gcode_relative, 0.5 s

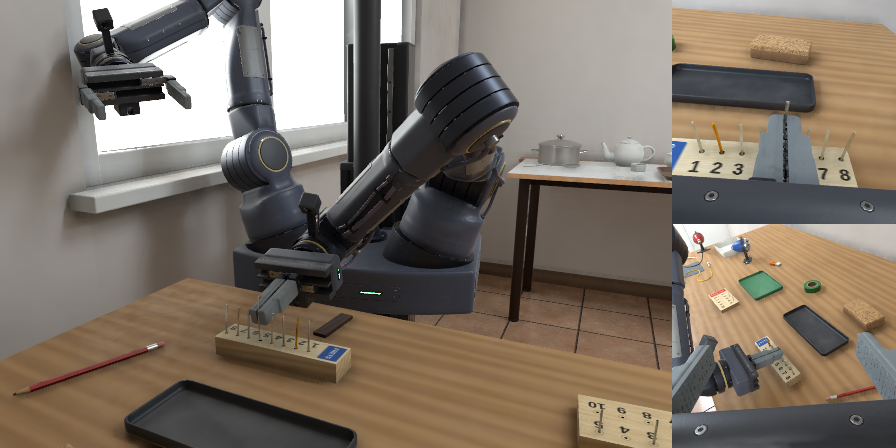R 357 -231 1108, 56 77 -32, 79 -61 -9, 110. L 459 -10 859, 97 -13 -22, -14 -99 -2, 1. Camera 1014 258 1124, -93 -29 -24, -30 96 -1

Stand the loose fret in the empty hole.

T2 G91 G1 X-0.1 Y0.4 Z-8.0 A0.0 B0.0 C0.0 S0.0
